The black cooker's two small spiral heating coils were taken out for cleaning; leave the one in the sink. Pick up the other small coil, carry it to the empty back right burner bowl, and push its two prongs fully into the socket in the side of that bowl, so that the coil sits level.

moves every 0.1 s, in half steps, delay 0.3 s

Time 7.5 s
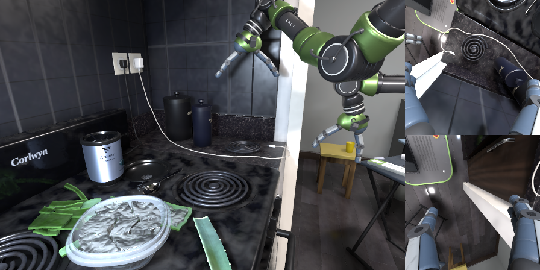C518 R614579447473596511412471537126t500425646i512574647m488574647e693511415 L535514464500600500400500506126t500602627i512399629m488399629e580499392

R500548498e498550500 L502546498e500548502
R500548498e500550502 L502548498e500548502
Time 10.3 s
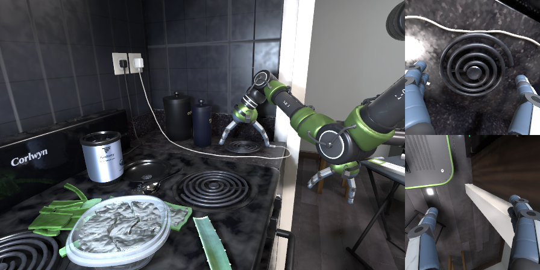C518 R614619447473596511412471537126t500425646i512574647m488574647e693552415 L534574464500600499401500513126t500586638i512416640m488416640e582546386

L500498498t500486506i500511505m500511505
Lt500503499i500498500m500498500
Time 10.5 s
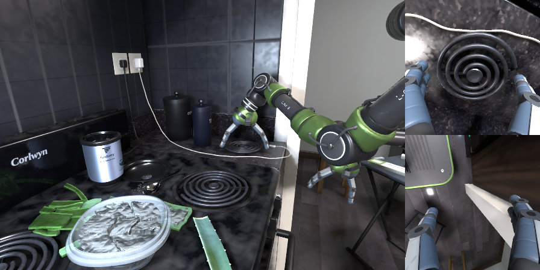C518 R614619447473596511412471537126t500425646i512574647m488574647e693552415 L534576464500600500401500513126t500584640i512417641m488417641e583547385

Lt500505498i500497499m500497499
L500498498
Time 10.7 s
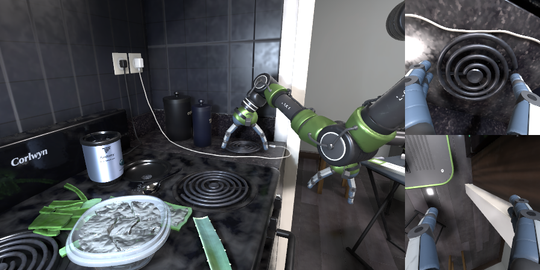C518 R614619447473596511412471537126t500425646i512574647m488574647e693552415 L534576464500600500401500513126t500578643i512422643m488422643e583547385

L498498500
hold
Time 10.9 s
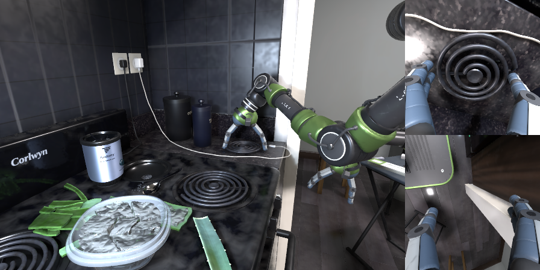C518 R614619447473596511412471537126t500425646i512574647m488574647e693553415 L534576464500600500401500513126t500574645i512424645m488424645e583547385

hold
hold
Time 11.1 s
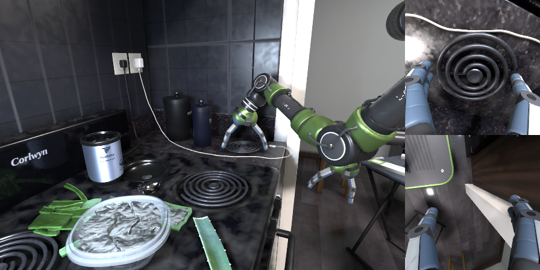C518 R614619447473596511412471537126t500425646i512574647m488574647e693553415 L534576464500600500401500513126t500581642i512420643m488420643e583547385

Lt500497502i500505503m500505503
Lt500496502
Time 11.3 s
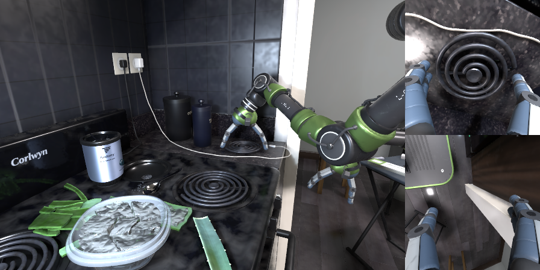C518 R614619447473596511412471537126t500425646i512574647m488574647e693553415 L534576464500600500401500513126t500582641i512419643m488419643e582546386

Lt500496502i500505503m500505503
Lt500496502i500506502m500506502
Li500506502m500506502
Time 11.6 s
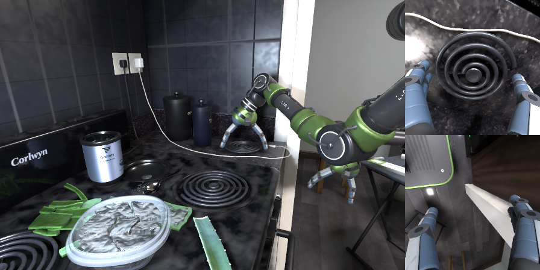C518 R614619447473596511412471537126t500425646i512574647m488574647e693553415 L534576464500600500401500513126t500582641i512419643m488419643e582546386

Li500505501m500505501
Lt500495502i500506501m500506501
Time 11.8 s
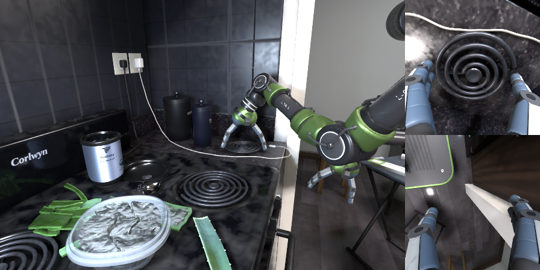C518 R614619447473596511412471537126t500425646i512574647m488574647e693553415 L534576464500600500401500513126t500579643i512423645m488423645e582546386

Lt500492501i500505500m500505500
Li500504500m500500499
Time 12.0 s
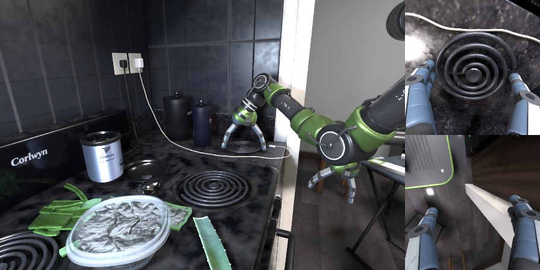C518 R614619447473596511412471537126t500425646i512574647m488574647e693553415 L534576464500600500401500513126t500577644i512427646m488427646e582546386

Lt500494501i500504500m500498500
Lt500499501i500499500m500501501
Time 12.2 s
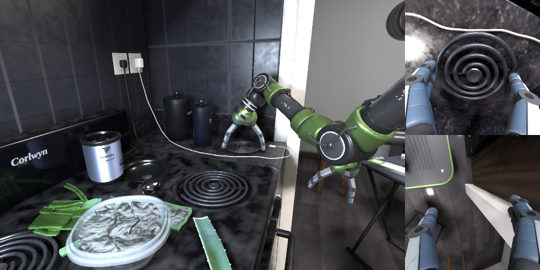C518 R614619447473596511412471537126t500425646i512574647m488574647e693553415 L534576464500600500401500513126t500576644i512430647m488429647e582546386

Lt500493502i500505501m500507502
Lt500487504i500510503m500513503
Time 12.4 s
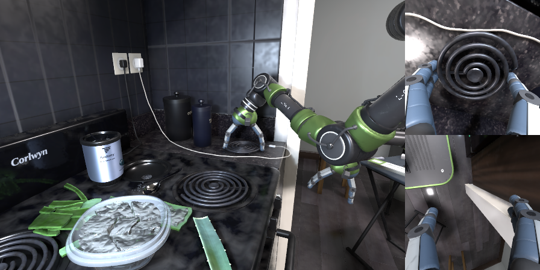C518 R614619447473596511412471537126t500425646i512574647m488574647e693553415 L534576464500600500401500513122t500571645i512433647m488431646e582546386

Lt500481504i500515503m500515503
Li500515503
hold
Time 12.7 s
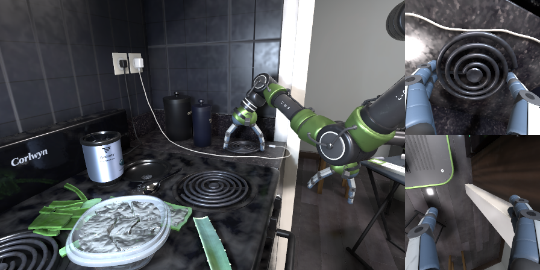C518 R614619447473596511412471537126t500425646i512574647m488574647e693553415 L534576464500600500401500513120t500569646i512433647m488431647e582546386

Lt500484503
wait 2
L501480496
L501456496
L493424491
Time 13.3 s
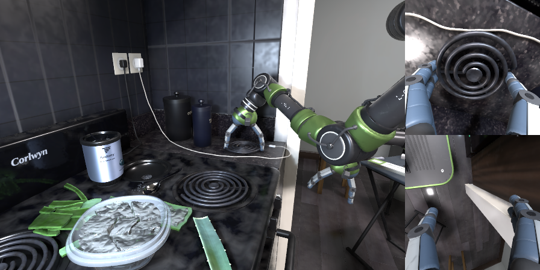C518 R614619447473596511412471537126t500425646i512574647m488574647e693553415 L534576464500600500401500513118t500568646i512433647m488432647e582546386

L486404482
L472400468500498500500
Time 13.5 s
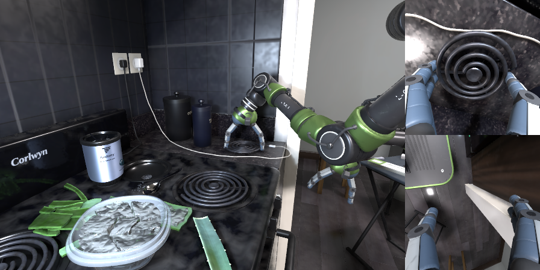C518 R614619447473596511412471537126t500425646i512574647m488574647e693553415 L534575464500600500401500513118t500568646i512433647m488432647e582546386

L458410456500496500500
L441430442500494500500
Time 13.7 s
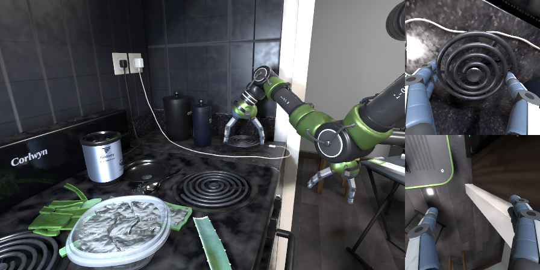C518 R614619447473596511412471537126t500425646i512574647m488574647e693553415 L533568463500600500401500513118t500568646i512433647m488433647e582545387

L431448432500494500500
L425464425500494500500
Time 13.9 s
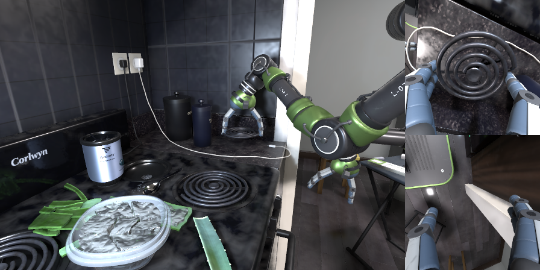C518 R614619447473596511412471537126t500425646i512574647m488574647e693552415 L530559461500600500401500512118t500568646i512433647m488433647e580544388

L424476421498494500500
R500498498 L422484421498494500500
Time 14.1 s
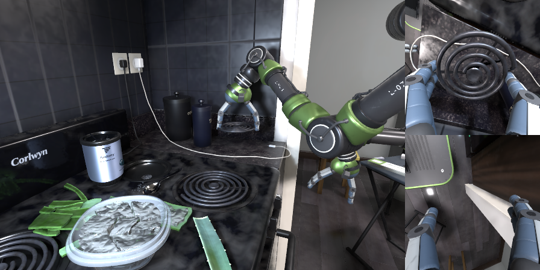C518 R614619447473596511412471537126t500425646i512574647m488574647e693552415 L525553455500600500401500511118t500568646i512433647m488433647e577542388

L424486423500494500500
L435488433500494502500
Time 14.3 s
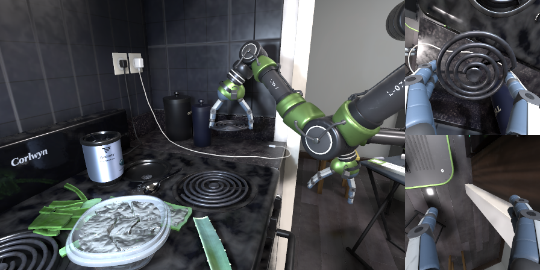C518 R614619447473596511412471537126t500425646i512574647m488574647e693552415 L518550449500600500400500509118t500568646i512433647m488433647e573542386

L450490449
L474492470
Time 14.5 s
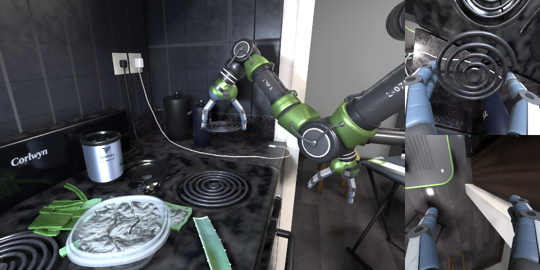C518 R614619447473596511412471537126t500425646i512574647m488574647e693552415 L511549442501600500400501507118t500568646i512433647m488433647e569543384

L490494486
hold
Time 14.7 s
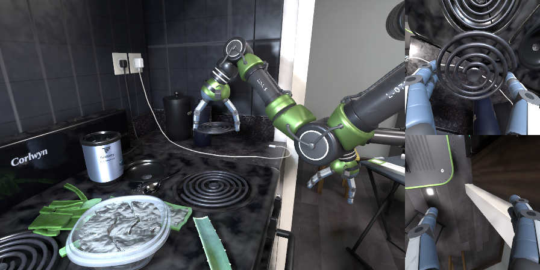C518 R614619447473596511412471537126t500425646i512574647m488574647e693553415 L505548436500600500400500505118t500568646i512433647m488433647e566543381

Li500516503
hold
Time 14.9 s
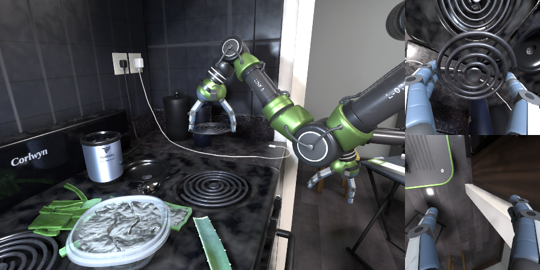C518 R614619447473596511412471537126t500425646i512574647m488574647e693553415 L502548434500600500400500505118t500568646i512433647m488433647e565543380

hold
hold
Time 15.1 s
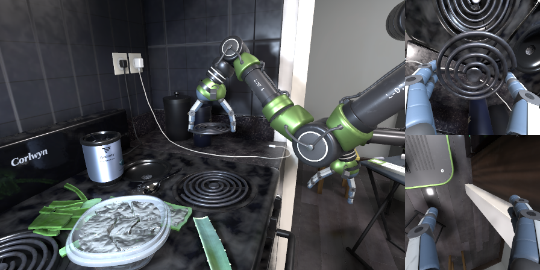C518 R614619447473596511412471537126t500425646i512574647m488574647e693553415 L502547434500600500400500505118t500568646i512433647m488433647e564543380

L482506496500500498500
L459516492501500496500
L425528488501502494500
L401538482501502494500
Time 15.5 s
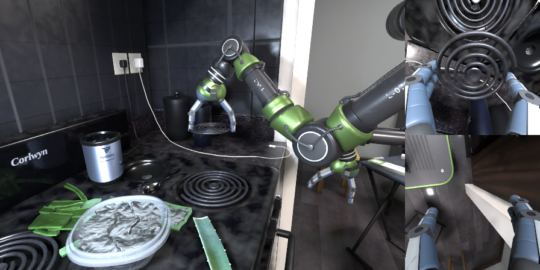C518 R614619447473596511412471537126t500425646i512574647m488574647e693553415 L502548434500600499400500505118t500568646i512433647m488433647e564543380

L390544481503502492500
L388546481503502492500
